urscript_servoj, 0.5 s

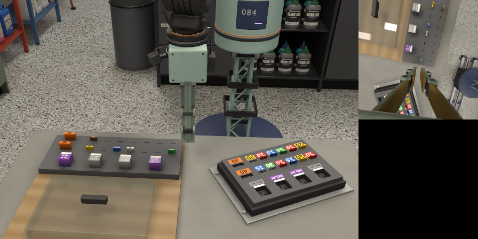R joints 14 60 79 1 41 -108, 928 -228 101, 0 1 -100, -100 -6 0, 16. Torso joints 285. Base. Camera 1729 -198 659, -84 -5 -55, -6 100 0
servoj([0.2527, 1.0525, 1.3773, 0.0146, 0.7156, -1.8896])
rq_move(232)
set_torso([0.285])
set_base([0.000, 0.000, 0.0000])

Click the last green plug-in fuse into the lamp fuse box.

servoj([0.2913, 1.0934, 1.3560, -0.0064, 0.6921, -1.8462])
set_base([0.000, 0.000, -0.0001])
